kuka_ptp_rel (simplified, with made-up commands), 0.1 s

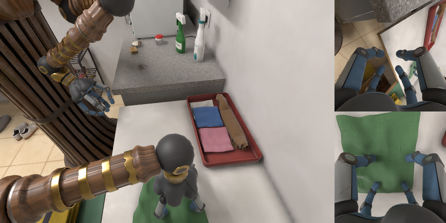R joints 44 80 -90 81 80 -89 56, 784 -299 839, 1 0 -100, 95 -31 1, 111, tips 0 -66 179, 67 1 179, 0 65 179, -66 0 179. L joints -20 106 -122 145 65 -101 36, 344 -51 885, 67 6 -74, 46 75 48, 53, tips 0 36 179, 36 0 179, 0 -37 179, -36 0 179. Torso joints 240. Base. Camera 834 -444 1419, -26 62 -74, 94 33 -5

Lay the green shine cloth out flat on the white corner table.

R: PTP_REL {A1 0.67, A2 -0.16, A3 -0.05, A4 1.31, A5 -0.19, A6 -0.17, A7 0.63}
L: GRIP(53.1)
